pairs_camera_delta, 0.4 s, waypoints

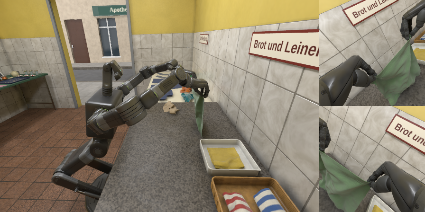R 249 -67 909, 39 71 59, 87 -49 2, 0, tips 12 45 123, 21 47 125, 6 54 128, -13 47 121, -28 49 109. L 242 -150 1124, 34 93 9, -83 25 50, 0, tips 13 -43 124, 22 -49 125, 8 -51 127, -12 -47 122, -28 -49 109. Base. Camera 604, -3 -91 -41

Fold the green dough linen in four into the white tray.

R: position x=-34 y=+18 z=+7 rotation rx=-0.1 ry=-0.2 rz=+0.4 grip=+1 thumb thumb_x=+8 thumb_y=+32 thumb_z=-18 index index_x=-3 index_y=-18 index_z=-10 middle middle_x=-1 middle_y=-16 middle_z=-8 ring ring_x=+0 ring_y=+0 ring_z=+0 little little_x=+1 little_y=+0 little_z=+0 | L: position x=-33 y=+16 z=+7 rotation rx=-0.1 ry=-0.2 rz=+0.4 thumb thumb_x=+7 thumb_y=-32 thumb_z=-18 index index_x=-3 index_y=+18 index_z=-10 middle middle_x=-3 middle_y=+14 middle_z=-8 ring ring_x=+0 ring_y=+0 ring_z=+0 little little_x=+0 little_y=+0 little_z=+0 | base forward=+0 left=+0 turn_left=+0.0
